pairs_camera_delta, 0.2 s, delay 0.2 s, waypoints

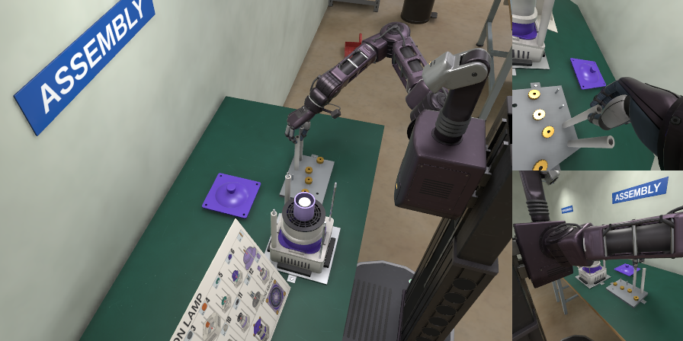R 136 -103 1381, 3 67 74, -95 26 -18, 8, tips 13 30 104, 20 51 105, 5 51 105, -8 34 52, -17 33 47. Base. Camera 1124, -3 -67 -74

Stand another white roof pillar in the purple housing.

position x=-1 y=-22 z=-25 rotation rx=-0.3 ry=-0.4 rz=-0.6 grip=-8 thumb thumb_x=+1 thumb_y=+10 thumb_z=-4 index index_x=-1 index_y=-4 index_z=-1 middle middle_x=+0 middle_y=-6 middle_z=-2 ring ring_x=+0 ring_y=+0 ring_z=-1 little little_x=+0 little_y=+0 little_z=-3 | base forward=+0 left=+0 turn_left=+0.0
